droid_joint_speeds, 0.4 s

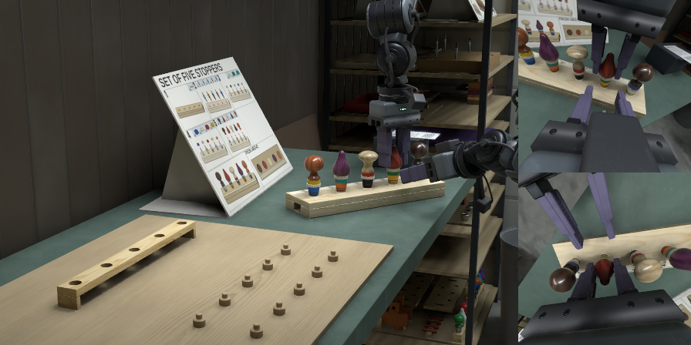R joints 87 25 -126 104 -54 -10 -145, 397 -139 82, -1 0 -100, 75 66 -1, 34. L joints 25 22 -103 94 46 -23 32, 352 -100 63, 70 -62 -36, -66 -75 0, 43. Torso joints 687. Base. Camera 370 1478 439, 18 -96 -23, -98 -18 -1

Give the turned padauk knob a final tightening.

[-0.10, 0.10, 0.20, 0.02, -0.17, -0.07, 1.05, 1.00, 0.00, 0.00, 0.00, 0.00, 0.00, 0.00, 0.00, 0.55, 0.000, 0.000, 0.000, 0.000]
